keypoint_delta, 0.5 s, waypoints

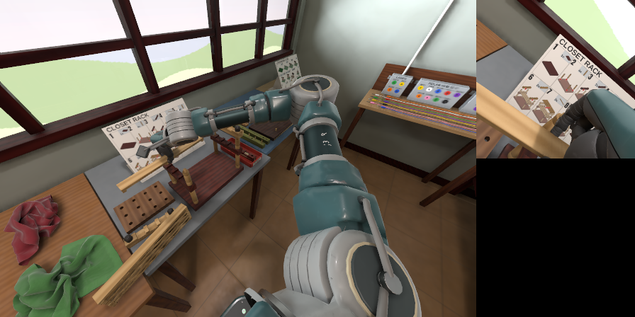R -259 403 417, -15 98 11, -77 -18 61, 14, tips 15 26 124, 15 66 125, 6 45 63, -10 43 56, -22 42 51. Base. Camera 667, 0 70 71, 100 0 0

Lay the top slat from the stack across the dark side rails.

R552560606478495519501497504t501513496i502487497m500500500r500500500l501500500 B500500500
